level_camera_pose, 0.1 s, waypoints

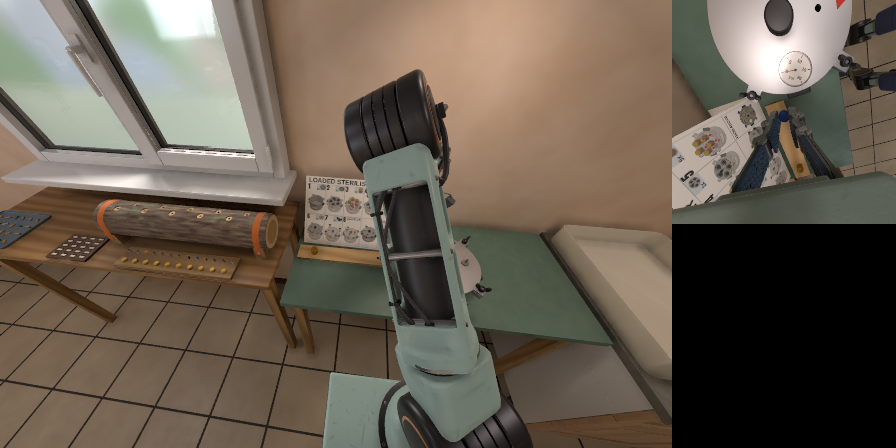R 236 559 511, -1 100 1, -19 1 -98, 16. Base. Camera 798, 0 71 70, 100 0 0
R559640378499600501481501402016 B500500500

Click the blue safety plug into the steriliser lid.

R576632360500600500481500402009
